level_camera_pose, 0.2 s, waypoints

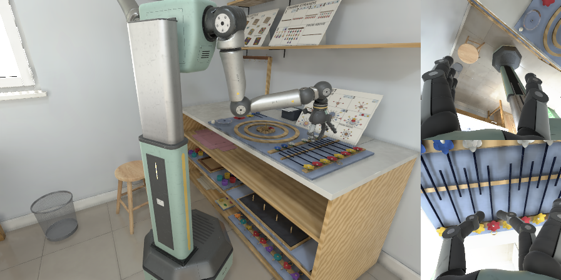R 507 405 984, 9 99 5, 87 -10 47, 21, tips 0 -21 145, 23 103 129, 0 18 146, -23 103 129. L -221 -7 1557, 0 100 0, 84 0 -53, 126, tips 0 76 145, 23 -74 147, 0 -74 147, -23 -74 147. Base. Camera 1308, -1 38 92, 100 2 0
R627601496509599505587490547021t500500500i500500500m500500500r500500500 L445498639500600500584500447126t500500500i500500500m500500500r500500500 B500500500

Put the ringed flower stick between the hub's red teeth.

R627606497509599505587490548015t500503499i500500501m500497499r500500501 L445498639500600500585500447126 B500500501
